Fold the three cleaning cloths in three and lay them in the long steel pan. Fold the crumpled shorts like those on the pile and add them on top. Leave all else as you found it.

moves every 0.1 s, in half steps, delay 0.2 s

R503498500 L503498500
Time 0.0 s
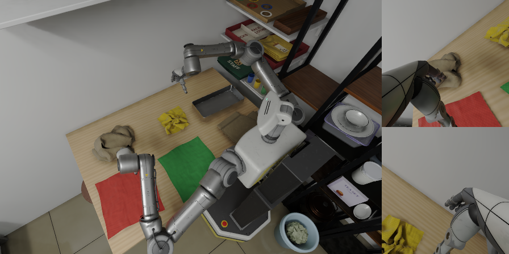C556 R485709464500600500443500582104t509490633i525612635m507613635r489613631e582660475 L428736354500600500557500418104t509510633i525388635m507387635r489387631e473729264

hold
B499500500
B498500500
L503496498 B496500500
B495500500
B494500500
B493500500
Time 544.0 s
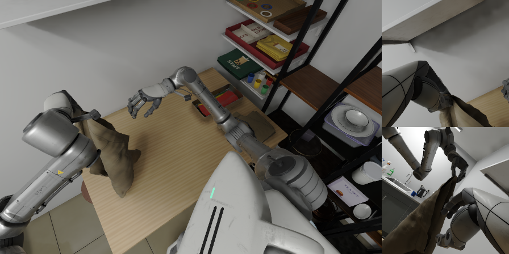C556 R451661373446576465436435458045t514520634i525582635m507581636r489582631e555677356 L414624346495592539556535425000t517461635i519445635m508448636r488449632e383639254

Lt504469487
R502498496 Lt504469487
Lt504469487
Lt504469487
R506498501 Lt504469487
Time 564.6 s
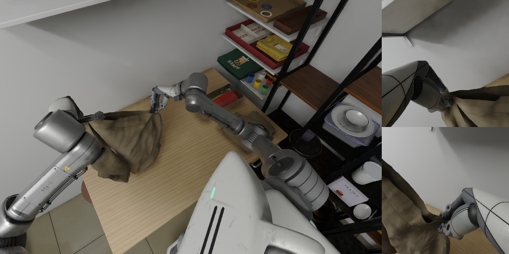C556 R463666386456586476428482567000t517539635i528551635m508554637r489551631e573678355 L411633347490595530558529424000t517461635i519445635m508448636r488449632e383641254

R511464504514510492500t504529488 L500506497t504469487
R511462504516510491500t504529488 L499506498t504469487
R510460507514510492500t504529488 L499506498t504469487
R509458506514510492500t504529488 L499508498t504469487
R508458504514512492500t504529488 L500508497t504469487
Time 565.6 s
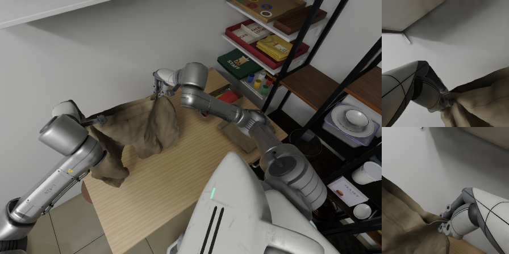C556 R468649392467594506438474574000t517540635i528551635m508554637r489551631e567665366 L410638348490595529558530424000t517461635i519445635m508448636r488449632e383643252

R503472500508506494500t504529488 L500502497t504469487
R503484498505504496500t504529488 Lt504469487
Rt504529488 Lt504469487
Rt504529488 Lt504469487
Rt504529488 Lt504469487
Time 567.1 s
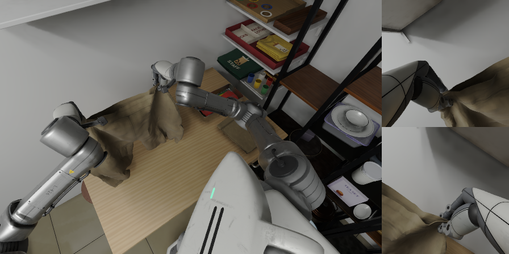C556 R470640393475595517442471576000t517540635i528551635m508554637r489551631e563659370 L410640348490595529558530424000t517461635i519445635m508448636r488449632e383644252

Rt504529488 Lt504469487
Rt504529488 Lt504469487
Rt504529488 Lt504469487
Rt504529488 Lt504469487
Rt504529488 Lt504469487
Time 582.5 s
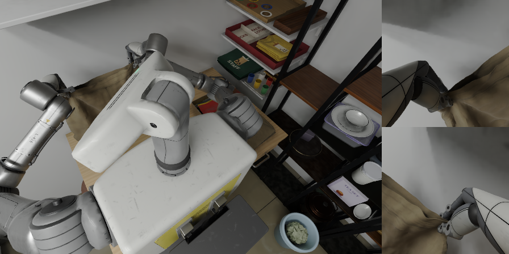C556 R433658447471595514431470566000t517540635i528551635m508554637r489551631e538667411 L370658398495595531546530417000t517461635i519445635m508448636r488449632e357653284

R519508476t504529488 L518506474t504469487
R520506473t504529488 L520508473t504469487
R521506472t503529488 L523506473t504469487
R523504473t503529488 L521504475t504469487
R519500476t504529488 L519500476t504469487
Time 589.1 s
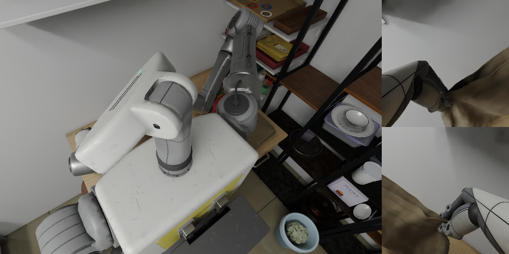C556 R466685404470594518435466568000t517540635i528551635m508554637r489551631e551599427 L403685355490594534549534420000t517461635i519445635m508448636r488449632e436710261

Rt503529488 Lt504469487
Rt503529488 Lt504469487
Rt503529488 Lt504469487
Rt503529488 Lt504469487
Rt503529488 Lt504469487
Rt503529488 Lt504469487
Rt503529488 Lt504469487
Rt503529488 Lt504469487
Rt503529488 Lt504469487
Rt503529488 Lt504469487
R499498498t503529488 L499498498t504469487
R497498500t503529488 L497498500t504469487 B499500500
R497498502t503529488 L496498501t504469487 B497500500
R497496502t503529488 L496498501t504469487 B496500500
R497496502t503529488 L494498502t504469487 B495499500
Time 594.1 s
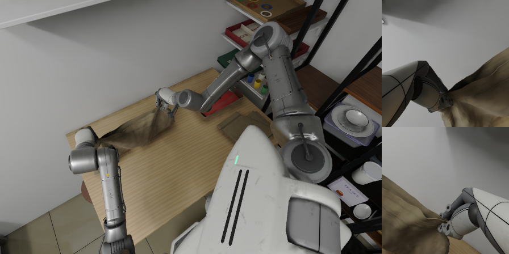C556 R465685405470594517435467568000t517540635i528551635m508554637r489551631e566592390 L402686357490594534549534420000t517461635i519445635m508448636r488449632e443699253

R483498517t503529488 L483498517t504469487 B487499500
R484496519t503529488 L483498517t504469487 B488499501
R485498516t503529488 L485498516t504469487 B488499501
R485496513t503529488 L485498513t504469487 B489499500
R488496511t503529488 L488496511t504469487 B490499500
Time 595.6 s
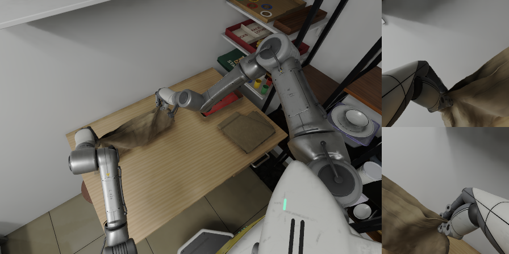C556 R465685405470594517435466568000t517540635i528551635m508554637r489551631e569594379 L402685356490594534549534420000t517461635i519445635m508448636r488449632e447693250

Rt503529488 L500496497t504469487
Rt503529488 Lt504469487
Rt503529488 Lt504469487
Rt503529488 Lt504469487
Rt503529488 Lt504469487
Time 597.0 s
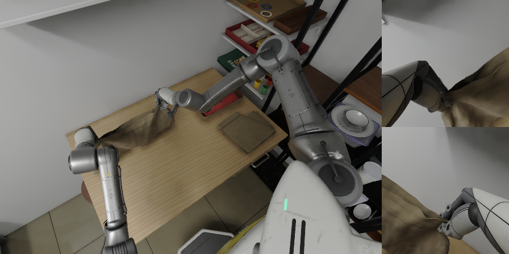C556 R465685405470594517435466568000t517540635i528551635m508554637r489551631e570595379 L402685357490593534549534420000t517461635i519445635m508448636r488449632e447692250

R500498497t503529488e535584504 Lt504469487
Rt503529488e532586499 Lt504469487
Rt503529488e531592495 Lt504469487
Rt503529488e527594490 Lt504469487
Rt503529488e519596486 Lt504469487
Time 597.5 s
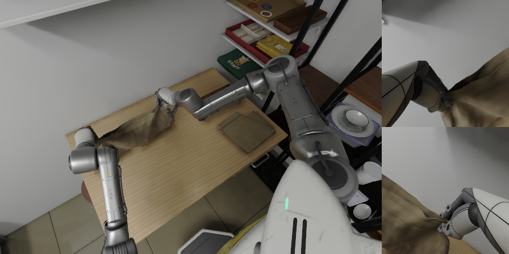C556 R465685405470594517435467568000t517540635i528551635m508554637r489551631e580614380 L402685357490593534549534420000t517461635i519445635m508448636r488449632e447692250

Rt503529488e513596481 Lt504469487
Rt503529488e507600475 Lt504469487
Rt503529488e502602469 Lt504469487
R499496496t503529488e494604462 Lt504469487
Rt503529488e485604456 Lt504469487
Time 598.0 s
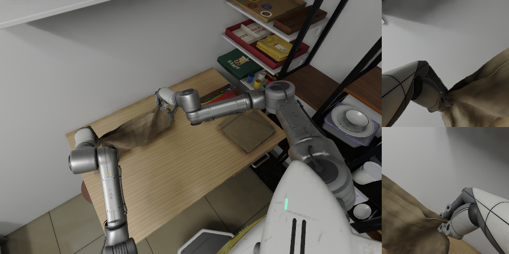C556 R465685405470594517435467568000t517540635i528551635m508554637r489551631e586638376 L402685357490593534549534420000t517461635i519445635m508448636r488449632e447692250

Rt503529488e478604449 Lt504469487
Rt503529488e469602444 Lt504469487
Rt503529488e458600436 Lt504469487
R500496497t503529488e453588436 Lt504469487
R500496497t503529488e464554457 Lt504469487
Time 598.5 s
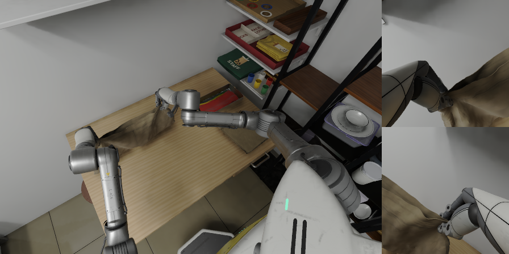C556 R465685405470594517435467568000t517540635i528551635m508554637r489551631e583664364 L402685357490593534549534420000t517461635i519445635m508448636r488449632e447692250

Rt503529488e483520483 Lt504469487
Rt503529488 Lt504469487
Rt503529488 Lt504469487
Rt503529488 Lt504469487
Rt503529488 Lt504469487
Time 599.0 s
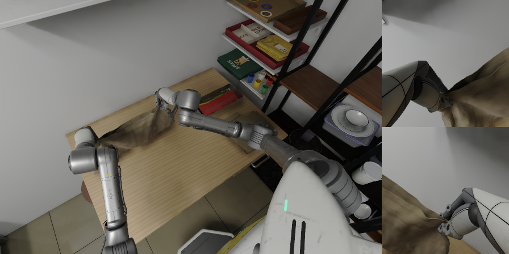C556 R465685405470594517435466568000t517540635i528551635m508554637r489551631e577677355 L402685357490593534549534420000t517461635i519445635m508448636r488449632e447692250

R502500493t503529488 L502500493t504469487
R506504491t503529488 L506506491t504469487e492500489
R509510486t503529488 L509510486t504469487e484502475
R513514481501500502500t503529488 L513514481t504469487e477504465
R516520478t503529488 L516520478503500500500t504469487e478506459
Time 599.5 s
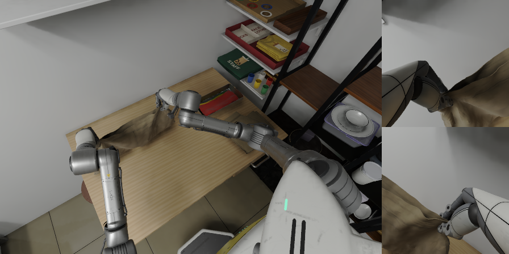C556 R466686404470594517435466568000t517540635i528551635m508554637r489551631e578677355 L402686356490593534549534420000t517461635i519445635m508448636r488449632e447693249

R518522477501502502500t503529488 L517522475t504469487e489510461
R517522475t503529488 L518522474502498499500t504469487e505514469
R517524475501500502500t503529488 L519524476502498499500t504469487
R518524477501500502500t503529488 L518524477t504469487
R518524477t503529488 L518522477t504469487
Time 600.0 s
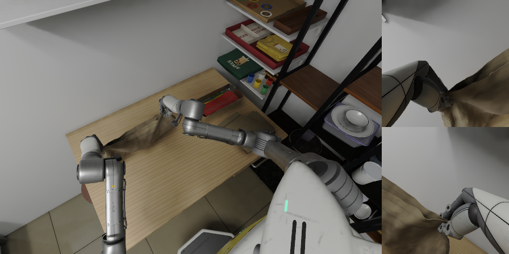C556 R470692399469593519436465569000t517540635i528551635m508554637r489551631e582682350 L407692350489593535550536421000t517461635i519445635m508448636r488449632e444696239

R518522477t503529488 L518524474t504469487
R519524476501502502500t503529488 L518524474503500500500t504469487
R517522475t503529488 L518524477503498500500t504469487
R517524475t503529488 L518524477t504469487
R517524475501500502500t503529488 L518522477t504469487
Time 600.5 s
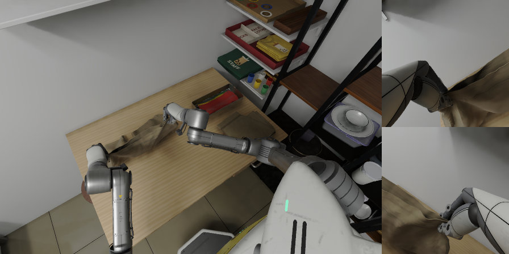C556 R474699393468593520437464569000t517540635i528551635m508554637r489551631e587687344 L411699345489592537550537422000t517461635i519445635m508448636r488449632e450700232

R518524477t503529488 L518524477501500502500t504469487
R518524477501502502500t503529488 L517524475t504469487e512510469
R517524475t503529488 L517524475501498502500t504469487e506506468
R517524475t503529488 L517524475t504469487e510508470
R517524475502502499500t503529488 L518524477t504469487e509506471
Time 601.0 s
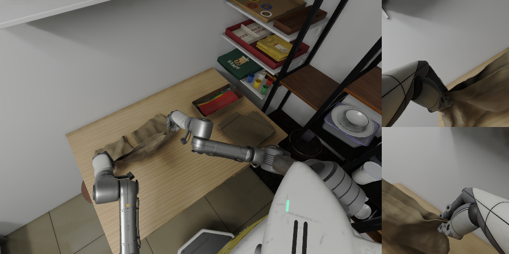C556 R478706388467592521438462569000t517540635i528551635m508554637r489551631e592692337 L415706339488592537551538422000t517461635i519445635m508448636r488449632e456704224

R518524477t503529488 L518524477t504469487e506506471
R518524477t503529488 L517524475500498500500t504469487e511506472
R515524477501500502500t503529488 L518524477t504469487
R517526475t503529488 L518524477t504469487
R518524477503502500500t503529488 L518524477501500502500t504469487
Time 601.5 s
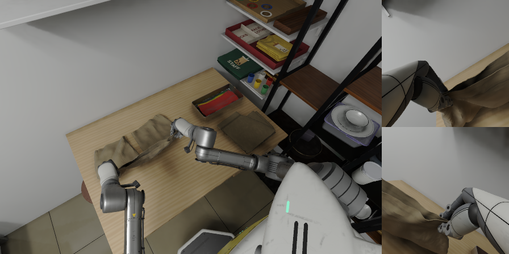C556 R482712382467592522439462569000t517540635i528551635m508554637r489551631e596696330 L420712334487592537552538423000t517461635i519445635m508448636r488449632e458706216

R518524477t503529488 L517524475501498502500t504469487
R518526477t503529488 L518524477t504469487
R516524478500502500500t503529488 L518526477501498502500t504469487
R516524478t503529488e514508475 L518526477t504469487e515504474
R516524478503502500500t503529488e514508475 L516526478t504469487e507502472
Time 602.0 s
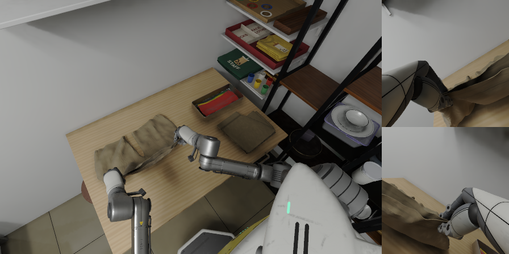C556 R486718377467591523440461569000t517540635i528551635m508554637r489551631e601699322 L423718329486592538552539424000t517461635i519445635m508448636r488449632e465708210

R518526477t503529488 L515526477500498500500t504469487e504500472
R517524475t503529488 L516524478t504469487e508500474
R517524475500502500500t503529488 L518524477501498502500t504469487e517502475
R517526475t503529488 L518524477t504469487
R516526478503502500500t503529488 L518526477t504469487
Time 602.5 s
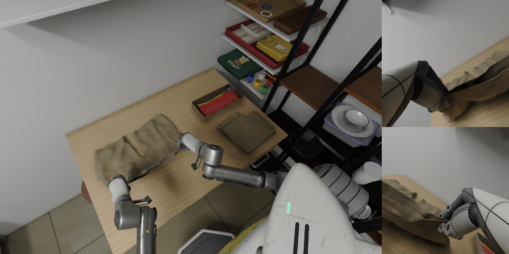C556 R491726371467591525441460570000t517540635i528551635m508554637r489551631e605702314 L428726323485591538553540425000t517461635i519445635m508448636r488449632e469708202

R516526478t503529488 L516526478501498502500t504469487
R516524478502502499500t503529488 L518526477t504469487e525500479
R518524477t503529488 L518524477500498503500t504469487e507496475
R518524477503502500500t503529488 L516526478t504469487e504496475
R516526478t503529488 L516528478501498502500t504469487e517500480
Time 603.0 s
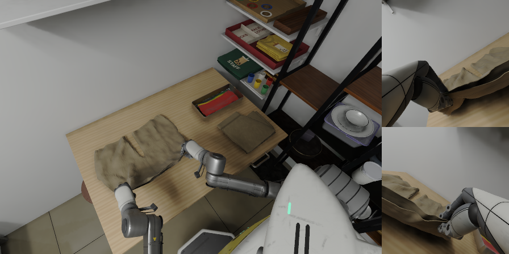C556 R494732366468591527442459570000t517540635i528551635m508554637r489551631e607704305 L432733318483591538554541426000t517461635i519445635m508448636r488449632e476709196

R516526478t503529488 L518526477t504469487e530500483
R516526478500502500500t503529488 L518524477501498502500t504469487e523498483
R518526477502504499500t503529488 L516526478t504469487e507496480
R515526477t503529488 L516526478500498503500t504469487e509498481
R515526477503502500500t503529488 L515526477t504469487
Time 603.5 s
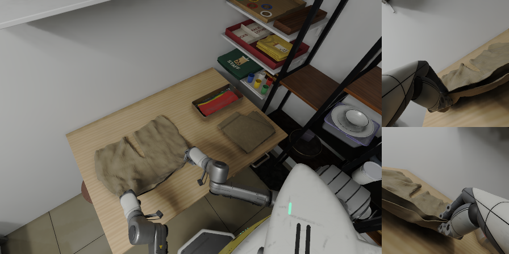C556 R499740361468591528443458571000t517540635i528551635m508554637r489551631e610705295 L437740312480590538554542427000t517461635i519445635m508448636r488449632e481708191

R516526478t503529488 L516526478t504469487e524498485
R517524480t503529488 L517524480501498502500t504469487e511496484
R516522481502502499500t503529488 L516522481t504469487e508496484
R511520482t503529488 L513520483t504469487e509498488
R511516484t503529488 L511516487500498500500t504469487e506498491
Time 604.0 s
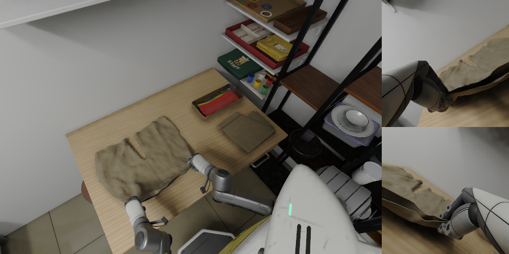C556 R503747356469590530444457571000t517540635i528551635m508554637r489551631e611706285 L440747307479590538555543428000t517461635i519445635m508448636r488449632e485708186

R507508490501502502500t503529488 L507510490t504469487e500498493
Rt503529488 Lt504469487
R500500497500500500500t503529488 Lt504469487
Rt503529488 Lt504469487
Rt503529488 Lt504469487
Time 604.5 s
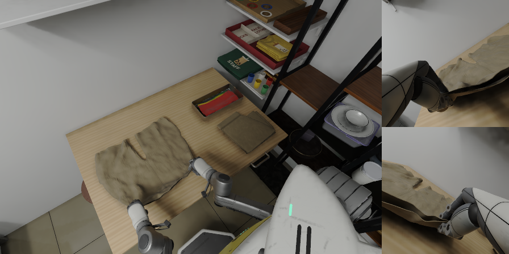C556 R505750353469590532445456571000t517540635i528551635m508554637r489551631e610706279 L442750305478590538555543429000t517461635i519445635m508448636r488449632e486707183

Rt503529488 Lt504469487
Rt503529488 Lt504469487
R502496499t503529488 Lt504469487
Rt503529488 Lt504469487
R500498500t503529488 Lt504469487
Rt503529488 Lt504469487
Rt503529488 Lt504469487
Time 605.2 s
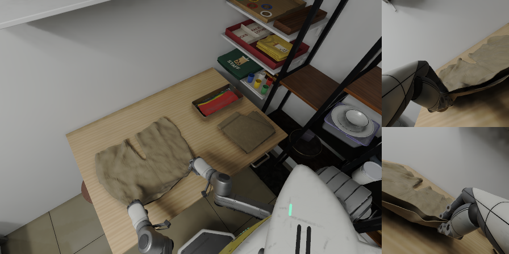C556 R505750353470590531445457571000t517540635i528551635m508554637r489551631e610706279 L442750305478590538555543429000t517461635i519445635m508448636r488449632e486707183

R502498499t503529488 Lt504469487
Rt503529488 Lt504469487
Rt503529488 Lt504469487
R505500494t503529488 L504500495501500502500t504469487
R509504488501500502500t503529488 L506502491t504469487
R513506483t503529488 L509506486501502502500t504469487
R515508479501502502500t503529488 L511508482t504469487
R516510478t503529488 L515512479501502502500t504469487e515496484
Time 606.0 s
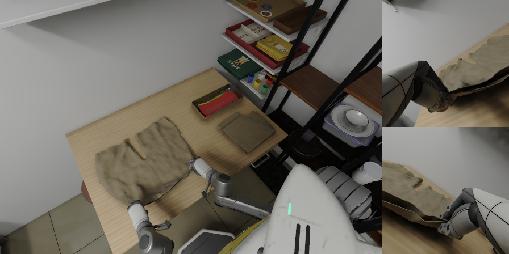C556 R505751353469590532445456571000t517540635i528551635m508554637r489551631e611706278 L443751304477590538555544429000t517461635i519445635m508448636r488449632e488707183

R518512477503502500500t503529488 L515512479t504469487e511494482
R518512477504502502500t503529488e503494460 L513512478502500503500t504469487e507494480
R519512476t503529488e510492470 L515510479504502502500t504469487e507494480
R520512473t503529488e517492480 L515510479t504469487e507494480
R518510474501500502500t503529488e515492479 L516510478501502502500t504469487e506492481
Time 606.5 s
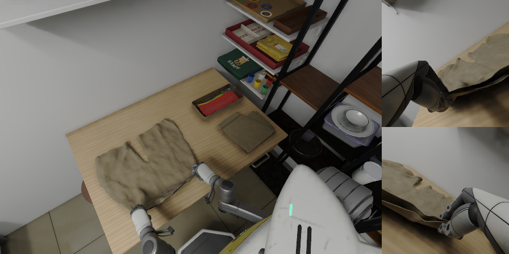C556 R509754347469589534447454571000t517540635i528551635m508554637r489551631e611705268 L446754300476589539553546429000t517461635i519445635m508448636r488449632e491706179

R519512476502502503500t503529488e517492483 L516510478502502503500t504469487e505492479
R519512476t503529488e521492492 L516510478t504469487e503492480
R519510476501502502500t503529488e521492492 L515512479503502500500t504469487e507494482
R518510477501502502500t503529488e518492487 L515512479503502500500t504469487e510492483
R518510477502500503500t503529488 L513510478503502500500t504469487
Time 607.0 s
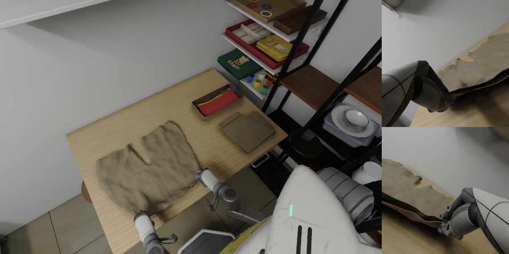C556 R514757341468588536448452571000t517540635i528551635m508554637r489551631e615703263 L449757294475588541552548429000t517461635i519445635m508448636r488449632e493704174

R519510476502500503500t503529488 L515510477501502502500t504469487
R519510476t503529488 L516510478501502502500t504469487
R518510474501502502500t503529488 L516510478504502502500t504469487
R518510474503502500500t503529488 L515510479t504469487
R518510474t503529488 L512510479503502500500t504469487
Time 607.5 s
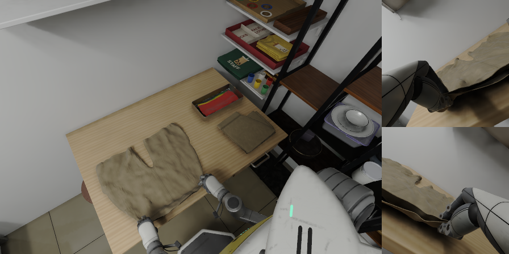C556 R518760335467587537450450571000t517540635i528551635m508554637r489551631e621701262 L453760289475587543550550429000t517461635i519445635m508448636r488449632e493702169

R516510478501500502500t503529488 L513510481t504469487
R516508478501500502500t503529488 L511508482501502502500t504469487
R513506483501502502500t503529488 L512506486501502502500t504469487
R511506487t503529488 L509504488t504469487
Rt503529488 Lt504469487
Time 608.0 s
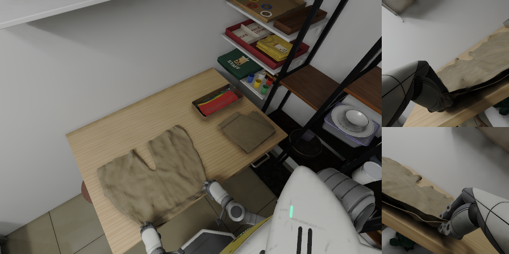C556 R522762330466586539451448570000t517540635i528551635m508554637r489551631e626699263 L456762285475585545549552430000t517461635i519445635m508448636r488449632e487700164

Rt503529488 Lt504469487
Rt503529488 Lt504469487
Rt503529488 Lt504469487
Rt503529488 Lt504469487
Rt503529488 Lt504469487
Rt503529488 L500500500t504469487
R500500500t503529488 Lt504469487
Rt503529488 L501500502t504469487
Rt503529488 Lt504469487
Rt503529488 L500500500t504469487
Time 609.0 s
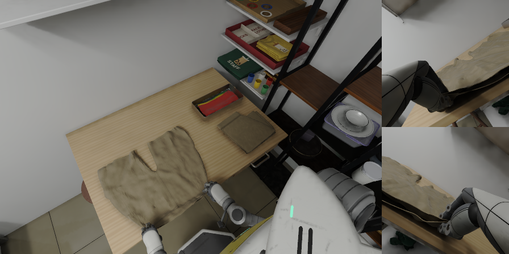C556 R524763328466585540452448571000t517540635i528551635m508554637r489551631e627698263 L458763283475585546548552430000t517461635i519445635m508448636r488449632e486699163

Rt503529488 Lt504469487
Rt503529488 Lt504469487
Rt503529488 Lt504469487
Rt503529488 Lt504469487
Rt503525490i494490495m498492495r500503500 Lt504469487
Rt501510496i496503500m499503498r500509500 Lt504469487
Rt499494499i497516501m499513500r500521502 Lt504469487
Rt498488500i498518501m500516500r500515500 Lt504469487
Rt497485500i499517499m500515499 Lt504469487
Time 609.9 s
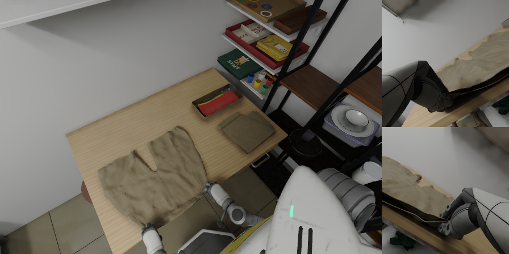C556 R524763328466585540452448571000t517540635i528552635m507555637r489553631e627698263 L458763283475585546548552430000t517461635i519445635m508448636r488449632e486699163

Rt499491500i499509499m500507499r500505499 Lt504469487
Rt500498500i499503500 Lt504469487
Lt504469487
Lt504469487
Lt504469487
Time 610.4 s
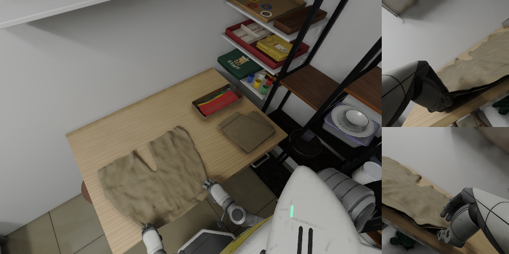C556 R524763328466585540452448571029t515528634i525573635m507573635r489572631e627698263 L458763283475585546548552430000t517461635i519445635m508448636r488449632e486699163

Lt504469487
Lt504469487
Lt504469487
Lt504469487
Lt504469487
R506500498503500500500 Lt504469487
R515500497504500502500 Lt504469487
R525500497505500504500 Lt504469487
R532502496505498504500 Lt504469487
R537500500507498502500 Lt504469487
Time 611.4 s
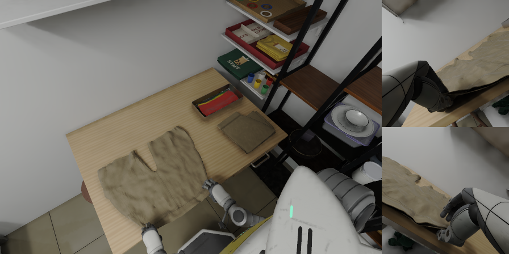C556 R525763327466584541452447570028t515529634i525573636m507573635r489573631e628698264 L458763283475585546548552430000t517461635i519445635m508448636r488449632e486699163

R538498504 Lt504469487
R538494507502496499500 Lt504469487
R537488510499494498500 Lt504469487
R537484513498492497500 Lt504469487
R535482514498492497500 Lt504469487
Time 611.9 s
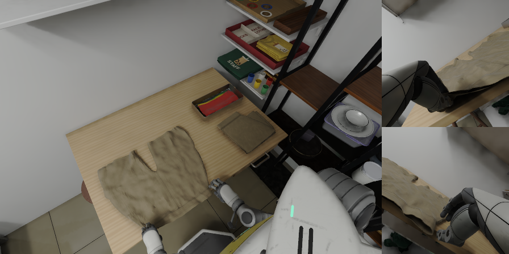C556 R535762328464582544451443567028t515529634i525573636m507573635r489573631e637693270 L458763283474585546548552430000t517461635i519445635m508448636r488449632e486699163

R528480514496492495500 Lt504469487
R521482512496492495500 Lt504469487
R512488509 Lt504469487
Lt504469487
Lt504469487
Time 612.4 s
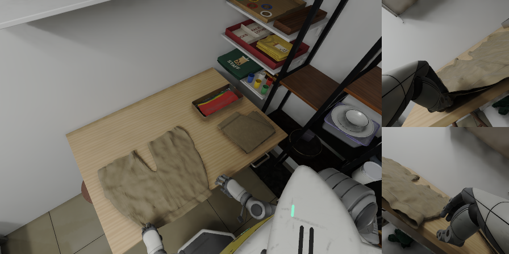C556 R542758331464585539445447565028t515529634i525573636m507573635r489573631e646687275 L458763283474585546548552430000t517461635i519445635m508448636r488449632e486699163

Lt504469487
Lt504469487
Lt504469487
R498496501499498498500t500499500i500501500m500501500r500501500 Lt504469487
R492482509496496495500t499495500i500505500m500505500r500505500e497502482 Lt504469487
R483468517495492494500t499492500i500508500m500508500r500508500e490506466 Lt504469487
R475454523494490492500t498491500i500509500m500509500r500509500e481512457 Lt504469487
R470444527494488492500e490508497 Lt504469487
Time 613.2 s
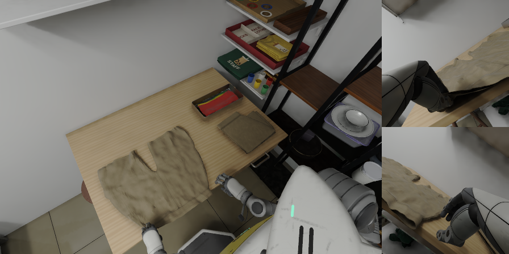C556 R542757333464586537443449564031t515527634i525574636m507574635r489575631e647686275 L458763283474585546548552429000t517461635i519445635m508448636r488449632e486699163

R461436531493486490500e512494588 Lt504469487
R454434536491482487500e522474672 Lt504469487
R450436540488480484500 Lt504469487
R448440541488480484500 Lt504469487
R444446539489482486500 Lt504469487
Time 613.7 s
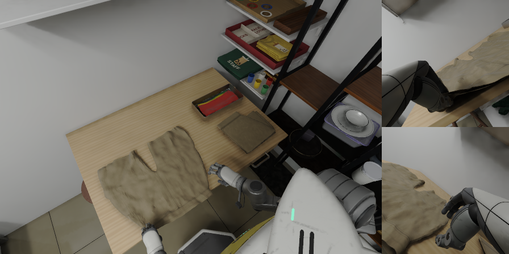C556 R533742339468591527432458560049t513519634i525583636m507583635r489584631e647686288 L458763283474585546548553430000t517461635i519445635m508448636r488449632e486699163

R442452535493482488500 Lt504469487
R439460535494482489500 Lt504469487
R437466536494482489500 Lt504469487
R436470537494482489500e435462607 Lt504469487
R432470535496482491500e431462598 Lt504469487
